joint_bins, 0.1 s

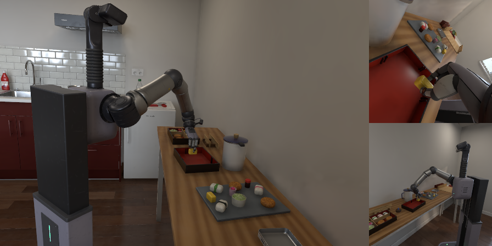R joints 121 5 13 79 139 77 -25, 495 -205 94, 1 0 -100, -61 -80 -1, 10, tips 12 23 104, 12 56 105, 5 36 59, -8 35 52. Torso joints 820. Base. Camera -579 -908 557, 79 56 -25, 59 -80 7

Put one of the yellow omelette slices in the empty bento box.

129 128 126 134 127 124 131 0 128 128 128 128 128 128 128 128 128 128 128 128 128 128 128 128
